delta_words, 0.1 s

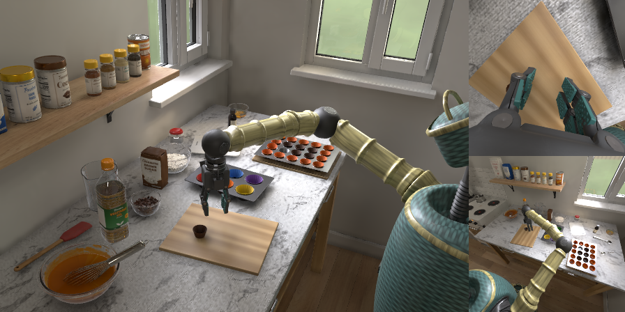R -32 829 1170, 0 100 0, 97 0 26, 52. Base. Camera 913, 2 48 88, 100 -4 0

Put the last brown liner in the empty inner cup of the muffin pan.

R left 32 down 3 near 44 tipaway 0 B500500500
